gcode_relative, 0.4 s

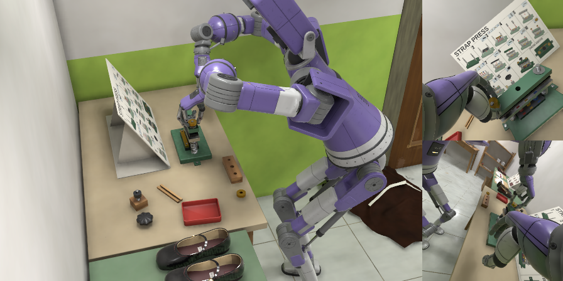R 420 -220 142, 0 0 -100, 0 100 0, 49, tips 15 15 124, 24 79 126, 7 79 126, -10 40 66. L 464 25 159, 0 1 -100, -99 -14 0, 22, tips 17 -28 124, 24 -65 125, 6 -66 125, -10 -40 63. Base. Camera 335 1490 1155, 4 -80 -59, -100 -2 -3

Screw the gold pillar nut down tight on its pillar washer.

T2 G91 G1 X-0.8 Y0.3 Z-0.3 A-0.2 B-0.1 C-43.6 S7.2
T2 M100 (ring) 0.0 -0.1 -3.2
